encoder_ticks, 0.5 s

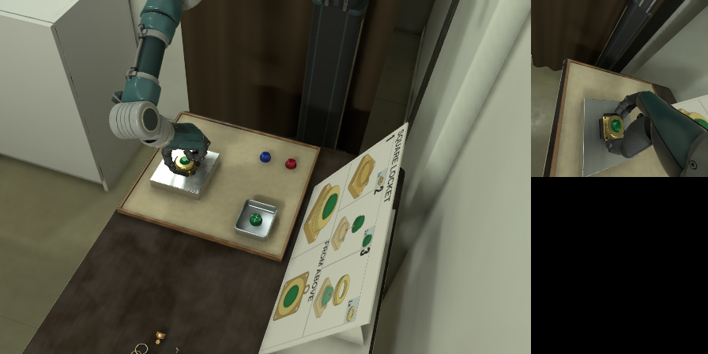R joints 63 13 -83 30 99 -96 -141, 546 -125 57, 0 -1 -100, -91 41 0, 50, tips 15 14 125, 24 79 125, 7 79 125, -10 40 66, -21 39 60. Torso joints 774. Base. Camera 1157 337 901, -59 -25 -77, -44 90 4
2761,2201,1100,2395,3180,960,448,50,15,14,125,24,79,125,7,79,125,-10,40,66,-21,39,60,774,0,0,2048

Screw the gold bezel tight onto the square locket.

2762,2202,1103,2394,3181,960,454,33,15,23,125,24,70,125,7,70,125,-10,41,65,-22,39,60,774,0,0,2048
